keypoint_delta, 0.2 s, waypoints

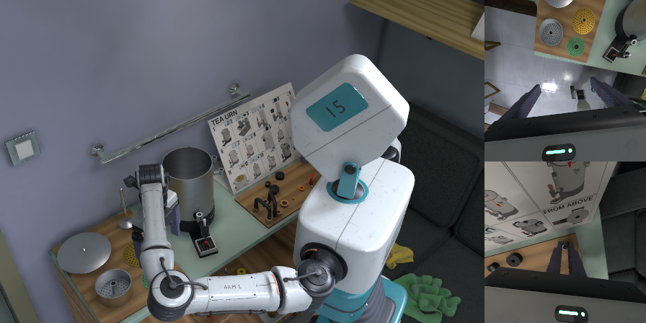R 276 1356 1600, 0 100 0, 96 0 28, 15. L -205 1093 912, 0 100 0, 51 0 86, 128. Base. Camera 1384, 1 65 76, 100 -1 0

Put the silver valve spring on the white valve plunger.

R500500500508500503492500498 B500500500
